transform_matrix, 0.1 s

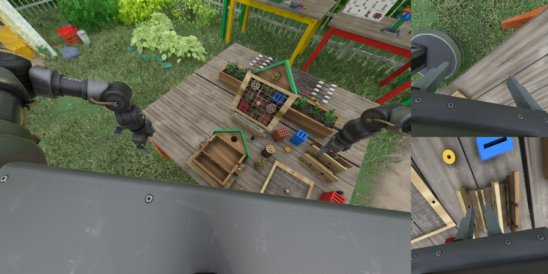R 469 -559 119, 0 0 -100, 75 -66 0, 21. L 390 325 160, 0 -1 -100, 100 7 0, 110. Base. Camera 115 8 776, 48 6 -88, 12 -99 0
right matrix: 0.661 0.750 -0.005 0.469 0.750 -0.661 0.001 -0.559 -0.003 -0.004 -1.000 0.119; gripper: 0.021
left matrix: -0.067 0.998 0.000 0.390 0.998 0.067 -0.005 0.325 -0.005 0.000 -1.000 0.160; gripper: 0.110
base: 0.000 0.000 0.000

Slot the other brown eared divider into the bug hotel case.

right matrix: 0.665 0.747 -0.004 0.481 0.747 -0.665 -0.002 -0.616 -0.004 -0.001 -1.000 0.115
